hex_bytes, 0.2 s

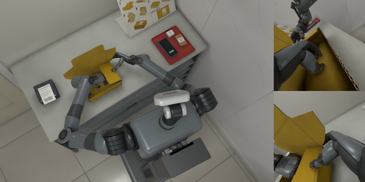R -117 1486 703, -81 28 -51, -49 13 86, 80, tips 20 -1 124, 28 95 125, 6 95 124, -17 95 121. L -172 1551 586, 9 100 4, -81 10 -58, 27, tips 17 -25 122, 25 -68 124, 6 -68 124, -15 -70 121. Base. Camera 1572, 3 94 33, 100 -4 0

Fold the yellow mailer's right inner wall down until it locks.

80D80080C8008008002378008008008008008008008008008008008007FF80D803800800800BB67FF7EE7FE80280E8008008008008008008008008007FD
